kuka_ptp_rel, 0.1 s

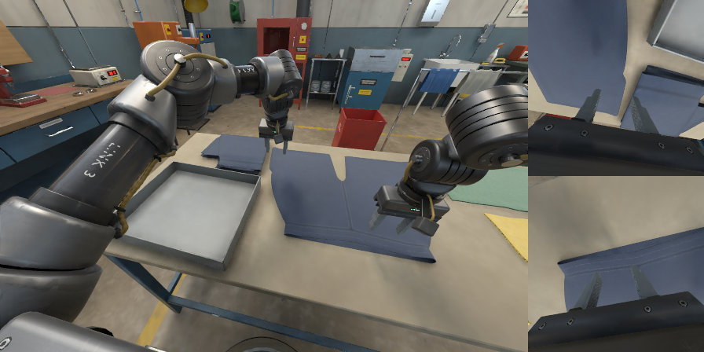R joints 127 33 -116 126 -69 18 0, 447 -231 913, 7 -1 -100, 1 100 -1, 52. L joints 115 -2 -120 54 -70 25 -33, 700 90 945, 27 0 -96, 0 100 0, 52. Torso joints 587. Base. Head 12 40. Camera 133 17 1293, 75 16 -64, 21 -98 0

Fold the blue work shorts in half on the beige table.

R: PTP_REL {A1 -0.46, A2 -2.91, A3 0.50, A4 -0.05, A5 1.05, A6 -1.20, A7 2.98}
L: PTP_REL {A1 -0.26, A2 1.19, A3 0.93, A4 2.31, A5 0.66, A6 -1.93, A7 1.29}
SET_torso({t1 0.9})
